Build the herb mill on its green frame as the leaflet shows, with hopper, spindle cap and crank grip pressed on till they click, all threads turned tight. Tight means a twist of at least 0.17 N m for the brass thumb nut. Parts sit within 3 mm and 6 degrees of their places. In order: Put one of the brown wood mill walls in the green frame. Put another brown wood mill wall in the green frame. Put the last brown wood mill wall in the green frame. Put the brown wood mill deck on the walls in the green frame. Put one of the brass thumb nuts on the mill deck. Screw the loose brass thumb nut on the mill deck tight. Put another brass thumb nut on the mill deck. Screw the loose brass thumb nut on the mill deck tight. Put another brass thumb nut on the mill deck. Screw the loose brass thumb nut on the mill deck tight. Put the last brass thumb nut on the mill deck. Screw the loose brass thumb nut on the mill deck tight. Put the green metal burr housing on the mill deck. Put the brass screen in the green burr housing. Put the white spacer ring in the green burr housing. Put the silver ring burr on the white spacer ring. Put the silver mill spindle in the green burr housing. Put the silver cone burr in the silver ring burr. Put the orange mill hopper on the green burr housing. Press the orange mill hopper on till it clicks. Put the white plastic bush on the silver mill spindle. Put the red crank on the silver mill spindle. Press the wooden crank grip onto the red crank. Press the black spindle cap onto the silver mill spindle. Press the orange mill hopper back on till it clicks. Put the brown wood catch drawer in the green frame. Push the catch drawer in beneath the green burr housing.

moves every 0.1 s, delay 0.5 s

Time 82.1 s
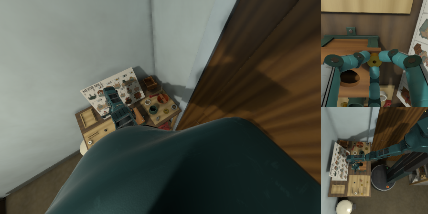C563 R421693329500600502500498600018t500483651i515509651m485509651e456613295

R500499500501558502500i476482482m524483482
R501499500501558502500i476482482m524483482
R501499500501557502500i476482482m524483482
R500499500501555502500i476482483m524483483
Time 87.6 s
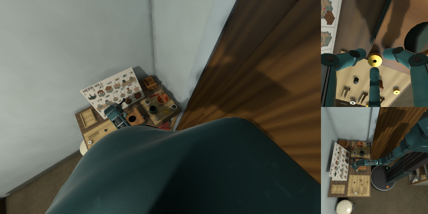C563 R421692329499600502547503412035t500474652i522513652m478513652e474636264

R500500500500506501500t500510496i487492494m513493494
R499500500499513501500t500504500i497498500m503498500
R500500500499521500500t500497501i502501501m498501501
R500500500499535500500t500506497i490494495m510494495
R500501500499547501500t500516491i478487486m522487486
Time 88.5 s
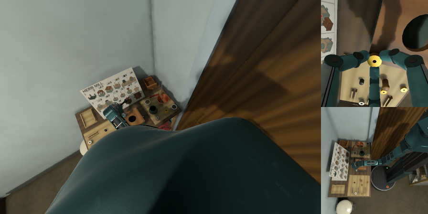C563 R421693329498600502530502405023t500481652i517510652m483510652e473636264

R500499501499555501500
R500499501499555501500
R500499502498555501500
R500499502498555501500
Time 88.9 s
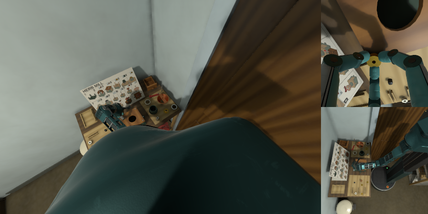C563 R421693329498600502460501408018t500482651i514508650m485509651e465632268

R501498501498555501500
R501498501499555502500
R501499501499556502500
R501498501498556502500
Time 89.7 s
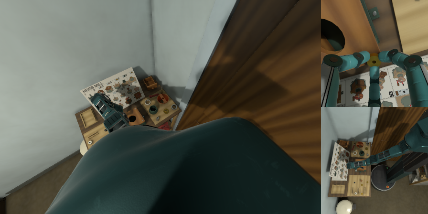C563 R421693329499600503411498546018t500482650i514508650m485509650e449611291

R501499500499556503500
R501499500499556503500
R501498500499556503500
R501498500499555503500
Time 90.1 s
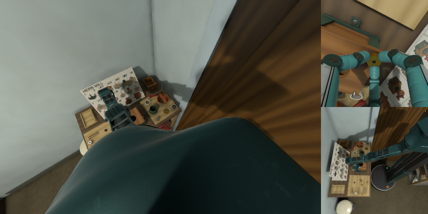C563 R421693329500600503469497595018t500482650i514508650m485509650e455612295

R500498500500555503500
R500498500500556502500
R500498500500556502500
R500498500500556503500
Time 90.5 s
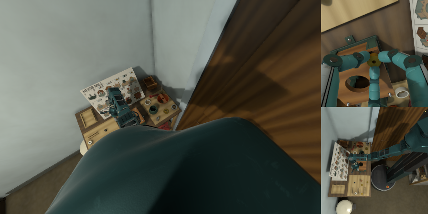C563 R421693329500600502544498590018t500482650i514508650m485509650e465623288

R500498500501556503500
R500498500501554502500
R500498500501545502500
R499498500501534502500i475485482m525485483
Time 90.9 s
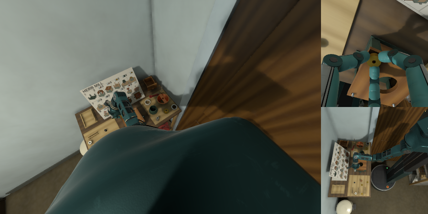C563 R421693329500600501594499533018t500482650i514508650m485509650e473632276

R499498500501520502500
hold
hold
hold
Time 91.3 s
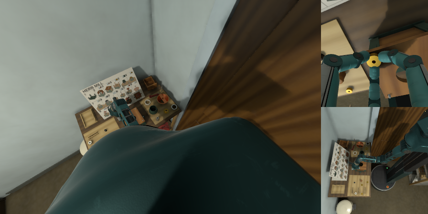C563 R421693329500600501594501467018t500482651i514508650m485509650e476635268

hold
Rt500516492i480488487m520488488
R500498500500499500500t500505498i493496497m507496497
R500498500500498500500t500499500i501500500m499500500
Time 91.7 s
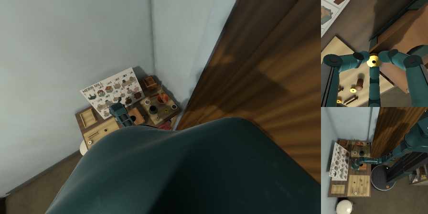C563 R421693329498600502579502438018t500482651i514508650m485509650e476636265

R499498500500496500500t500499500
R499498500501489499500t500499499i501501499m499501499
R500499500501479499500t500498499i501501499m499501499
R501500500500463499500t500498500
R501501500500450499500t500499500
R500500501500443499500
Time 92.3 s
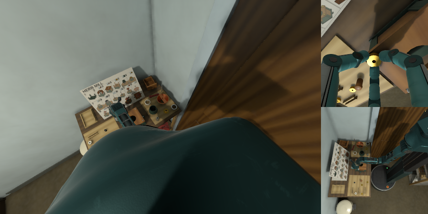C563 R421693329498600502581503441022t500480651i516509651m483510651e476636265

R500500501501442499500i501500500m499501500
R500500501501442499500t500499501i502501501m498501501
R500500501500442499500t500498501i503501501m498501501
R500500501500442498500t500497501i503502501m498501501
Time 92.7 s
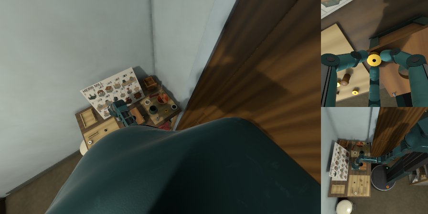C563 R421692329499600502599501484025t500478650i518510650m482510650e475635270

R500499501500442498500t500497501m498501501
R500500500501442498500i502501501m498501501
R499499499501442499500
R499500499500442499500
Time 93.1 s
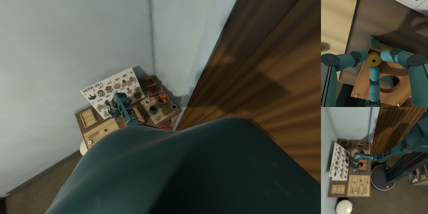C563 R421693329498600503579500561028t500478651i519511651m481511651e470628282

R499499499500441498500
R499499499501442498500
R499499500501442498500
R500500500501442498500
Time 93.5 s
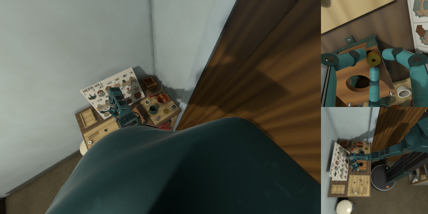C563 R421693329498600503510497599033t500475652i522512652m479512652e460617292

R500500500502442499500
R500501499502442499500
R500500499502442499500
R500500499501442498500
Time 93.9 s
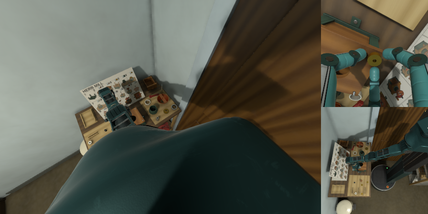C563 R421693329498600502442497581034t500475652i522513652m478512652e452610295

R500501499501442498500
R499500500502441499500
R500500499502441499500
R501500499502442499500
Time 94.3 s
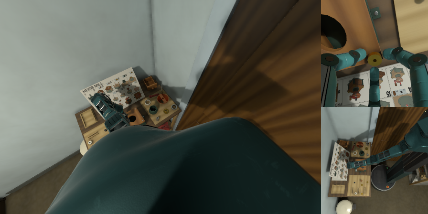C563 R421692329498600502401498512034t500475652i522513652m478512652e450615287

R501501499501442499500
R501501500501442500500
R500500501501444500500
R500500501501452500500
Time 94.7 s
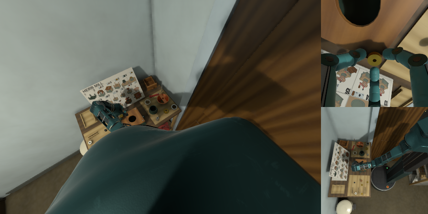C563 R421692329499600502423500436034t500475652i522513652m478512652e457626275

R500500500501461500500
R500500500501473500500
R500500500501483500500
R501500500500492500500
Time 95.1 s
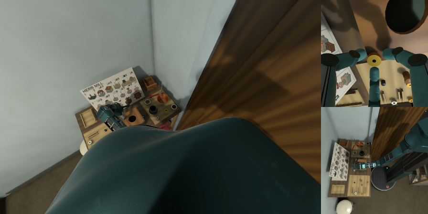C563 R421693329499600501504501400034t500475652i522513652m478512652e470635265

hold
R500500500
hold
hold
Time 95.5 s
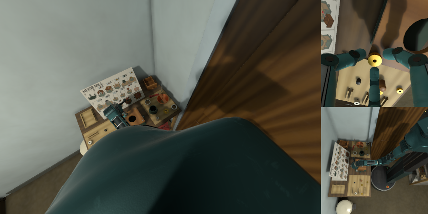C563 R421692329499600503545503411034t500475652i522513652m478512652e474636264

hold
R500501500500501500500t500505500i496498500m504498500
R500501500500502500500t500509500
R500501500500503500500t500504500i496498500m504498500
R500500500500505500500t500504500i496498500m504498500
R500500500500513501500t500499500i496498500m504498500
R500500500499522501500t500501500i499500500m501499500
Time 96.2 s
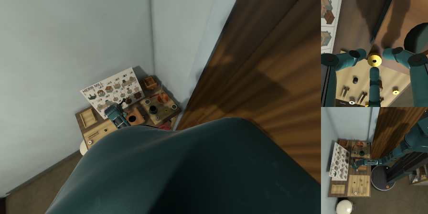C563 R421693329499600502547503412034t500475652i522513652m478512652e475636264

R500501500499536501500t500510495i488493493m512493493
R500500500499547500500t500520490i478487485m523487485
R500500500499554500500t500525485i472484479m529483478
R500499500499555501500t500524486m528483479
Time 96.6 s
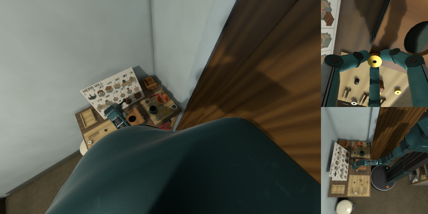C563 R421693329499600502541503409022t500481652i517510653m483510653e474636264

R499499500500555501500i473484481
R499499500500555501500
R499499500499555501500i473484481
R499499501498555501500
